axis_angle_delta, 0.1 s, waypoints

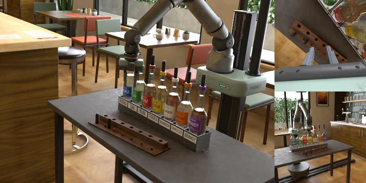R 622 -53 226, -1 0 -100, -79 61 0, 34. Base. Camera 1641 1233 749, -60 -73 -32, -78 62 6

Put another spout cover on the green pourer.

position: 1.8 -0.6 -2.2; rotation: 0.46 -0.78 0.43 0.5
base: 0.0 -0.1 0.0
